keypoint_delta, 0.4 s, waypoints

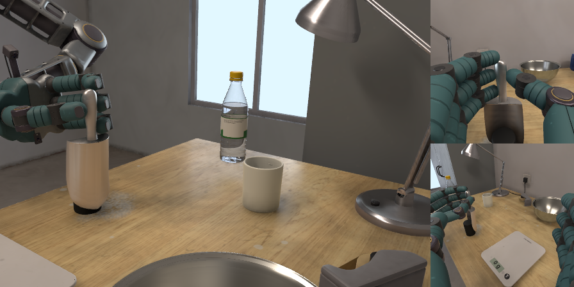R -434 80 434, 96 7 28, 28 3 -96, 202, tips 0 -119 232, 37 116 235, 0 116 235, -37 116 235. L -215 147 663, 82 -16 -55, -54 7 -84, 16, tips 0 21 230, 37 -17 233, 0 -24 235, -37 -17 233. Camera 340, 1 29 96, 100 -3 0

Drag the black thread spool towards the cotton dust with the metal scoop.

R500500500500501501499500500 L469501527508497513493499489t500476490i500509496m500520493r500513495
